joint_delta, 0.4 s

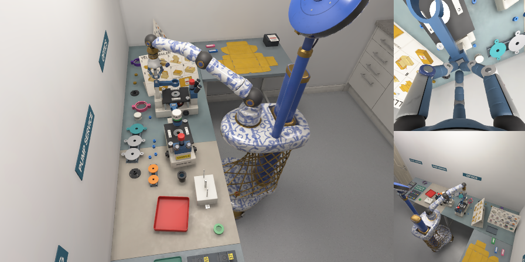R joints 33 56 2 33 -1 91 -62, 586 -331 1099, 0 1 -100, 86 51 0, 7, tips 0 -11 144, 8 5 144, -12 7 144. Torso joints 591. Base. Camera 524 1031 2093, -10 -66 -75, -99 14 0

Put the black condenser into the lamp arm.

R495531500444500526503506t500497502i504503503m499501503 B500500500
